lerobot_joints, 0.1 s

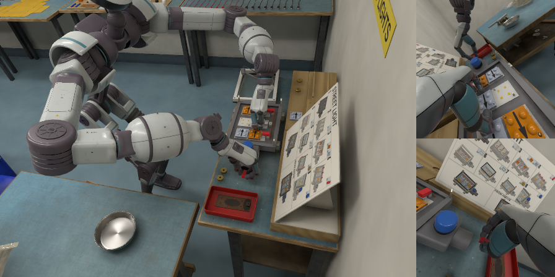R joints 133 58 -119 113 -127 52 -112, 751 -265 876, 0 0 -100, 100 4 0, 8, tips 22 43 153, 33 72 155, 10 72 154. L joints 103 40 -80 99 92 -57 -29, 720 20 863, 2 0 -100, -15 99 -1, 31, tips 24 -23 135, 25 -93 136, 9 -55 79. Torso joints 396. Base. Camera 995 -906 1769, -35 61 -71, 91 39 -12
{"right_j1.pos": 133.1, "right_j2.pos": 58.2, "right_j3.pos": -118.7, "right_j4.pos": 112.6, "right_j5.pos": -126.8, "right_j6.pos": 51.6, "right_j7.pos": -111.5, "right_grip.pos": 7, "right_thumb_x.pos": 22.0, "right_thumb_y.pos": 43.4, "right_thumb_z.pos": 152.9, "right_index_x.pos": 32.8, "right_index_y.pos": 71.6, "right_index_z.pos": 154.8, "right_middle_x.pos": 9.7, "right_middle_y.pos": 72.0, "right_middle_z.pos": 153.8, "left_j1.pos": 102.8, "left_j2.pos": 40.1, "left_j3.pos": -79.7, "left_j4.pos": 99.1, "left_j5.pos": 92.4, "left_j6.pos": -56.5, "left_j7.pos": -28.7, "left_grip.pos": 26, "left_thumb_x.pos": 23.8, "left_thumb_y.pos": -22.7, "left_thumb_z.pos": 134.5, "left_index_x.pos": 24.7, "left_index_y.pos": -93.2, "left_index_z.pos": 135.6, "left_middle_x.pos": 8.7, "left_middle_y.pos": -55.4, "left_middle_z.pos": 78.9, "t1.pos": 395.7, "forward.pos": 0.0, "left.pos": 0.0, "turn_left.pos": 0.0}

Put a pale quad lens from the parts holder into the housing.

{"right_j1.pos": 133.1, "right_j2.pos": 58.2, "right_j3.pos": -118.7, "right_j4.pos": 112.6, "right_j5.pos": -126.8, "right_j6.pos": 51.6, "right_j7.pos": -111.5, "right_grip.pos": 0, "right_thumb_x.pos": 25.6, "right_thumb_y.pos": 68.8, "right_thumb_z.pos": 142.8, "right_index_x.pos": 30.1, "right_index_y.pos": 54.5, "right_index_z.pos": 147.8, "right_middle_x.pos": 7.9, "right_middle_y.pos": 61.5, "right_middle_z.pos": 148.4, "left_j1.pos": 102.9, "left_j2.pos": 40.3, "left_j3.pos": -79.4, "left_j4.pos": 99.3, "left_j5.pos": 92.7, "left_j6.pos": -56.7, "left_j7.pos": -28.7, "left_grip.pos": 28, "left_thumb_x.pos": 23.9, "left_thumb_y.pos": -20.8, "left_thumb_z.pos": 134.7, "left_index_x.pos": 24.7, "left_index_y.pos": -92.7, "left_index_z.pos": 135.6, "left_middle_x.pos": 8.7, "left_middle_y.pos": -55.5, "left_middle_z.pos": 78.9, "t1.pos": 395.7, "forward.pos": -0.1, "left.pos": 0.1, "turn_left.pos": 0.0}
